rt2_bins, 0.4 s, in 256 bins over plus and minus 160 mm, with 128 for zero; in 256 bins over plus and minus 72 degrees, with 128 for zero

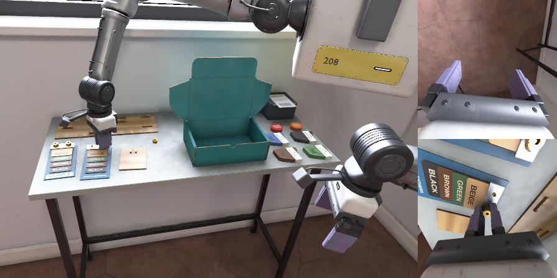R 195 -672 838, 0 0 -100, -57 -82 0, 15. L 443 -37 963, 2 -16 -99, -100 -9 0, 94. Base. Camera 900 -199 1395, -82 -16 -54, -25 97 8

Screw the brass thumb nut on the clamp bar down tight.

0 128 128 128 128 128 42 255 128 128 128 128 128 128 0 128 128 128
